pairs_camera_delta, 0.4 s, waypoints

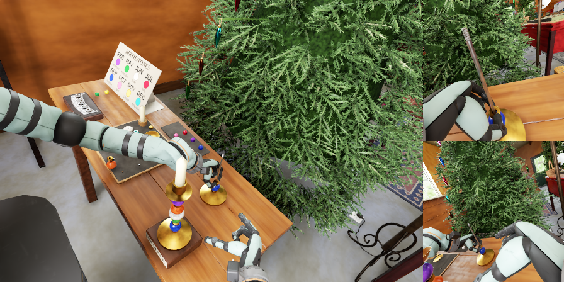R 33 190 530, -64 -25 73, 76 -32 56, 61, tips 13 -11 103, 13 89 104, 5 36 63. L 18 138 781, 31 87 40, -50 50 -71, 7, tips 15 -25 90, 15 -52 91, 5 -37 55. Base. Camera 662, 15 -75 -64

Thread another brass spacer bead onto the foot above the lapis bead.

R: position x=+0 y=+0 z=+0 rotation rx=+0.0 ry=+0.0 rz=+0.0 grip=-1 thumb thumb_x=+0 thumb_y=+0 thumb_z=+0 index index_x=+1 index_y=+0 index_z=+0 middle middle_x=+0 middle_y=+0 middle_z=+0 | L: position x=-4 y=+0 z=+2 rotation rx=+0.1 ry=+0.0 rz=+0.0 grip=+2 thumb thumb_x=+0 thumb_y=+1 thumb_z=+0 index index_x=-1 index_y=-1 index_z=+0 middle middle_x=+0 middle_y=+1 middle_z=+1 | base forward=+0 left=+0 turn_left=+0.0
